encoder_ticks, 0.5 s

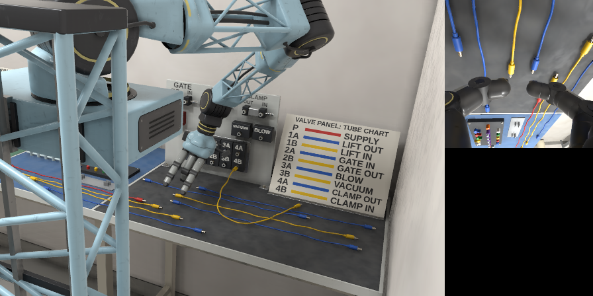R joints 34 87 53 93 -68 46 -140, 698 114 930, -12 26 -96, -99 -9 10, 20, tips 0 -23 158, 30 125 157, 0 20 160, -30 125 157. Torso joints 827. Camera -487 -442 1528, 88 33 -34, 37 -93 6
2429,3033,2653,3104,1273,2566,457,20,0,-23,158,30,125,157,0,20,160,-30,125,157,827

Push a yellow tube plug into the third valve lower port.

2425,3047,2655,3089,1270,2580,410,18,0,-21,158,30,124,157,0,19,160,-30,125,157,826
